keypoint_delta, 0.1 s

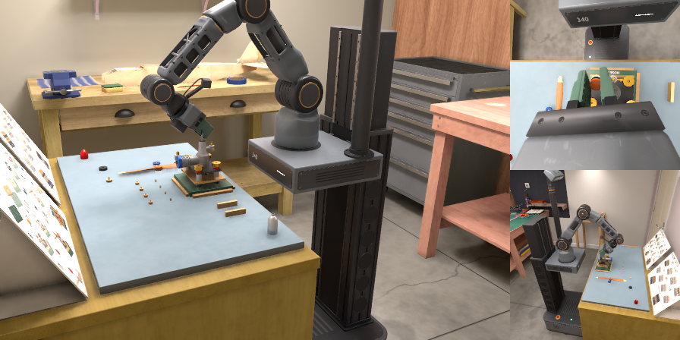R -135 377 1352, 60 67 44, 58 1 -81, 18. Base. Camera 550, 1 34 94, 100 -2 0

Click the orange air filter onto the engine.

R517504483513499486492498515 B500500498
